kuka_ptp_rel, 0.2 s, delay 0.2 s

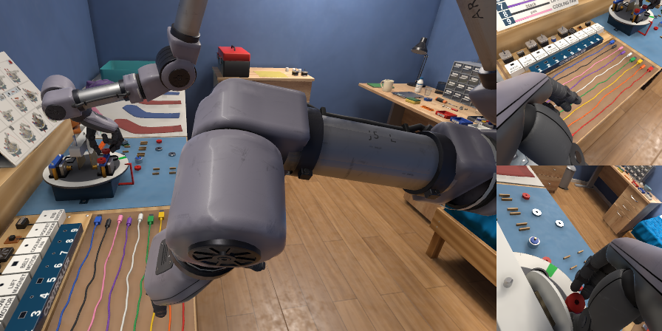R joints 5 20 72 5 -109 157, 306 -499 142, 6 -4 -100, -96 -29 -4, 25, tips 14 26 124, 22 67 125, 5 65 124, -11 40 61, -27 38 55. L joints -35 26 138 51 -86 0, 180 211 269, -53 -26 -81, -77 55 32, 96, tips 15 12 123, 26 -105 124, 5 -106 125, -16 -106 122, -40 -102 103. Torso joints 772. Base. Camera 269 486 568, -38 -80 -46, -91 40 5

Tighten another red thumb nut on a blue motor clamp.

R: PTP_REL {A1 -4.36, A2 -1.95, A3 4.60, A4 -10.10, A5 5.22, A6 -13.20}
R: GRIP(27.6)
R: SET_thumb({thumb_x 0.9, thumb_y 0.4, thumb_z 1.1})
R: SET_index({index_x 0.0, index_y 1.2, index_z 0.0})
R: SET_middle({middle_x 0.0, middle_y 0.8, middle_z 1.1})
R: SET_ring({ring_x 0.0, ring_y 0.0, ring_z 2.0})
R: SET_little({little_x 0.0, little_y 0.0, little_z 1.0})
L: PTP_REL {A1 0.08, A2 -0.14, A3 -0.02, A4 -0.06, A5 -0.11, A6 -0.05}
